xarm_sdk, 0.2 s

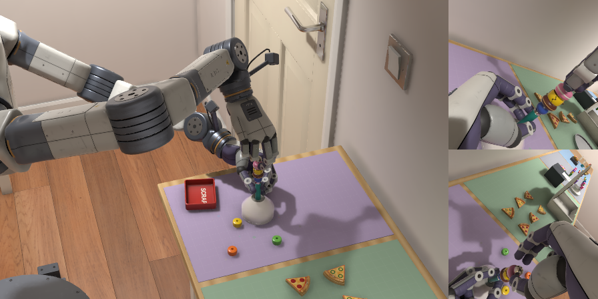R 600 -270 967, 0 0 -100, 25 -97 0, 22, tips 15 28 124, 23 65 125, 7 65 125, -10 40 66, -22 39 59. L 602 -263 876, -20 -96 -21, -98 20 -1, 6, tips 16 -35 125, 25 -56 126, 6 -57 125, -10 -43 56, -22 -42 51. Camera 179 -1392 1973, 23 74 -63, 95 -30 -1
right.set_servo_cartesian([599.7, -270.0, 967.1, 180.0, -0.2, 14.2])
right.set_gripper_position(193)
right.move_thumb(15.3, 28.4, 124.1)
right.move_index(23.4, 65.1, 125.2)
right.move_middle(6.7, 65.4, 125.2)
right.move_ring(-10.3, 40.1, 65.9)
right.move_little(-21.7, 38.5, 59.1)
left.set_servo_cartesian([602.0, -262.8, 875.7, -178.5, -78.0, -103.1])
left.set_gripper_position(55)
left.move_thumb(15.6, -35.0, 124.7)
left.move_index(25.0, -55.7, 125.6)
left.move_middle(5.9, -56.7, 124.8)
left.move_ring(-10.4, -43.1, 55.7)
left.move_little(-21.9, -41.6, 50.9)

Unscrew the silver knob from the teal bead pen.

right.set_servo_cartesian([598.5, -270.3, 967.0, 180.0, -0.2, 14.2])
right.set_gripper_position(194)
right.move_thumb(15.3, 28.1, 124.1)
right.move_index(23.4, 65.0, 125.3)
right.move_middle(6.6, 65.5, 125.2)
right.move_ring(-10.3, 40.0, 65.4)
right.move_little(-21.0, 38.6, 58.4)
left.set_servo_cartesian([602.2, -262.8, 875.8, -178.4, -78.0, -103.2])
left.set_gripper_position(0)
left.move_thumb(18.4, -53.8, 117.9)
left.move_index(22.1, -44.9, 121.3)
left.move_middle(5.9, -49.4, 122.1)
left.move_ring(-10.6, -43.4, 55.5)
left.move_little(-21.5, -41.6, 50.9)
